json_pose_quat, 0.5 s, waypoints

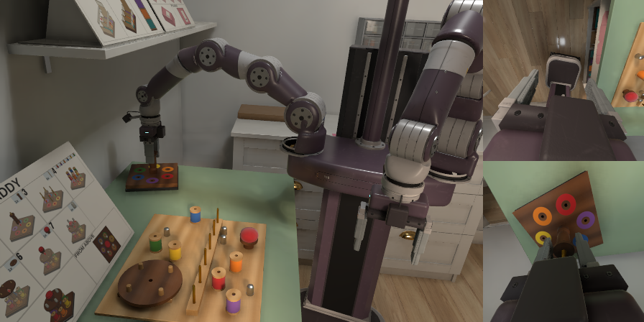R 71 -707 873, 1 0 -100, 96 28 1, 46. L 410 55 955, 0 0 -100, 0 -100 0, 94. Base. Camera 1037 -24 1377, -86 -31 -41, -36 93 4
{"right": {"position": [0.071, -0.707, 0.873], "rotation": [0.003, 0.601, 0.799, 0.001], "gripper": 0.046}, "left": {"position": [0.410, 0.055, 0.955], "rotation": [0.001, -1.000, 0.000, 0.001], "gripper": 0.094}, "base": [0.000, 0.000, 0.000]}

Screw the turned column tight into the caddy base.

{"right": {"rotation": [0.002, 0.153, 0.988, -0.001]}, "left": {"rotation": [0.000, -1.000, 0.000, 0.001]}}
